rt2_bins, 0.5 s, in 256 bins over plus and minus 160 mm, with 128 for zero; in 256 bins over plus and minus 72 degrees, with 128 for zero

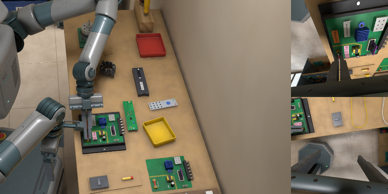R 394 -343 951, 0 0 -100, 0 -100 0, 128. L 462 -130 831, 15 -50 -85, 96 29 0, 5. Camera 670 -1150 2207, 0 68 -73, 99 11 10

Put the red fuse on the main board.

0 128 128 128 128 128 128 0 126 133 121 128 128 128 255
